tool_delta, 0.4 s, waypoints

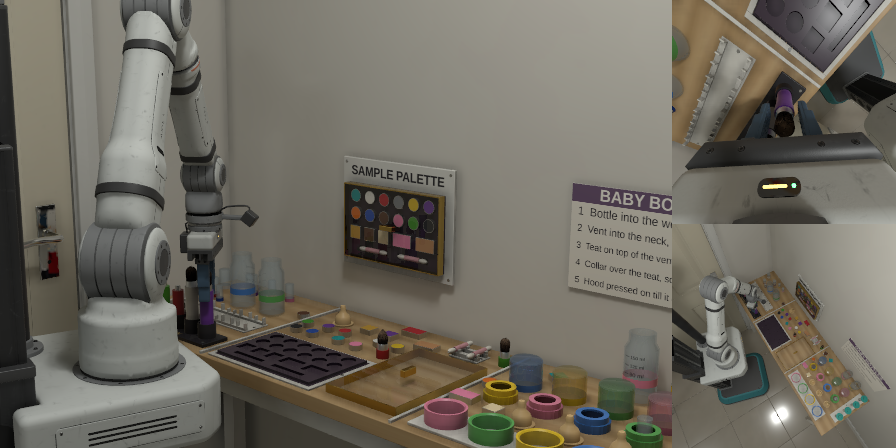R -244 517 1809, 0 100 0, -6 0 -100, 39. Base. Camera 613, 0 21 98, 100 0 0

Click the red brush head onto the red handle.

R502500488
